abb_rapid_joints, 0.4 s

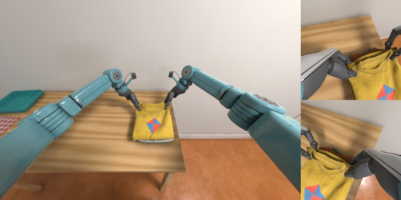R joints 85 15 -73 43 94 -82 40, 589 -86 86, -64 46 -62, 71 5 -70, 2, tips 15 36 126, 21 53 126, 6 54 126. L joints 77 17 -60 56 80 -84 56, 578 63 86, -57 -54 -62, -71 -5 70, 2, tips 14 -37 125, 21 -53 126, 6 -54 126. Torso joints 251. Base. Head 0 43. Camera 174 0 530, 73 0 -68, 0 -100 0
T_ROB_R: MoveAbsJ [84.7,14.8,-73.3,42.6,94.0,-81.9,39.5], vmax, fine, tool0;
T_ROB_R: g_MoveTo 2.0;
T_ROB_R: Set_thumb [14.7,36.2,126.0];
T_ROB_R: Set_index [21.4,52.8,125.9];
T_ROB_R: Set_middle [5.7,53.6,126.4];
T_ROB_L: MoveAbsJ [76.8,16.6,-59.9,56.2,79.5,-84.0,55.8], vmax, fine, tool0;
T_ROB_L: g_MoveTo 1.6;
T_ROB_L: Set_thumb [14.5,-36.9,125.1];
T_ROB_L: Set_index [21.4,-53.1,125.8];
T_ROB_L: Set_middle [6.2,-54.0,126.3];
Set_torso [250.6];
Set_base [0.0,0.0,0.0];
Set_head [0.1,43.1];

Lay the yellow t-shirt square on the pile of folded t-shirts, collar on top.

T_ROB_R: MoveAbsJ [84.7,11.5,-73.3,35.2,94.2,-82.6,35.7], vmax, fine, tool0;
T_ROB_R: g_MoveTo 0.0;
T_ROB_R: Set_thumb [20.3,80.9,102.0];
T_ROB_R: Set_index [18.4,26.3,111.5];
T_ROB_R: Set_middle [4.9,37.6,117.7];
T_ROB_L: MoveAbsJ [76.8,14.5,-60.0,51.0,79.9,-84.1,53.1], vmax, fine, tool0;
T_ROB_L: g_MoveTo 0.0;
T_ROB_L: Set_thumb [20.5,-78.5,102.5];
T_ROB_L: Set_index [19.1,-27.2,111.1];
T_ROB_L: Set_middle [4.9,-37.8,117.5];
Set_base [0.1,-0.1,0.0];
